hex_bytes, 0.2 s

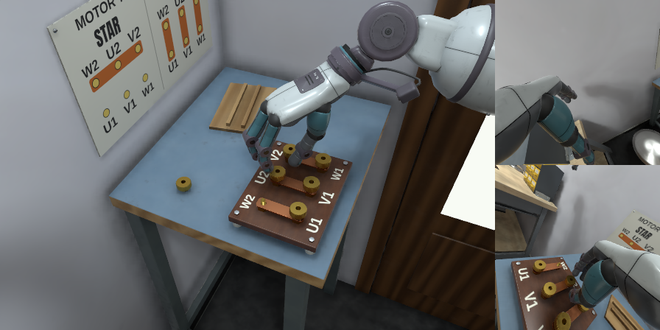R 37 501 504, -21 98 -5, -95 -21 -24, 30, tips 22 33 153, 34 84 155, 8 83 154. L -296 239 91, 0 100 0, 90 0 -43, 119, tips 21 13 152, 30 -130 154, 6 -130 154. Base. Camera 570, -3 71 70, 100 4 0

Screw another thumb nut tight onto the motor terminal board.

81F8A182F800800800BDF800800800800800800800800800800800800800800800000800800800800800800800800800800800800
